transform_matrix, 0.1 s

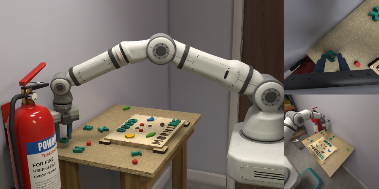R 782 175 41, 13 -11 -98, -66 -75 0, 34. Base. Camera 92 1282 579, 30 -91 -29, -95 -31 -3
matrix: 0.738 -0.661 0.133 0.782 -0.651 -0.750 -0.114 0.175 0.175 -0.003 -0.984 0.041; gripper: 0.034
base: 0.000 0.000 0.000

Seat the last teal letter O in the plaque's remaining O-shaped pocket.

matrix: 0.726 -0.675 0.130 0.740 -0.665 -0.738 -0.117 0.161 0.175 -0.002 -0.985 0.063; gripper: 0.000
